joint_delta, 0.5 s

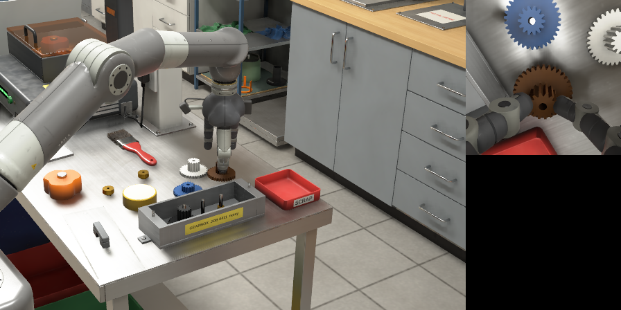R joints -13 55 7 49 -32 91 -66, 761 196 82, -1 0 -100, 54 84 -1, 20, tips 0 -23 175, 30 95 176, 0 20 178, -30 96 176. Torso joints 742. Camera -233 -1142 919, 55 71 -44, 80 -60 2

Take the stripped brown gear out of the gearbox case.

R492532490495521456590485t500508498i500500500m500487496r500500500
